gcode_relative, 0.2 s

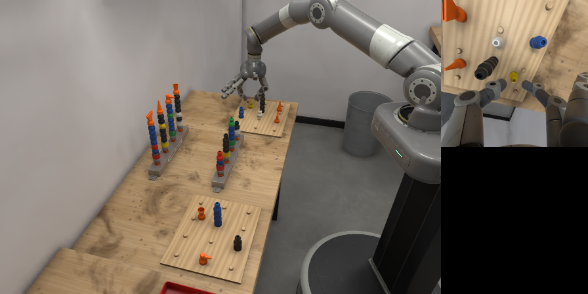R 419 -635 60, 5 0 -100, 99 -14 5, 30, tips 0 -28 176, 30 122 159, 0 25 178, -30 123 158. Base. Camera 708 776 840, -8 -80 -60, -99 12 -2

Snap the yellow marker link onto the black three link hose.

G91 G1 X0.0 Y-0.3 Z-8.0 A0.0 B0.0 C0.0 S29.9
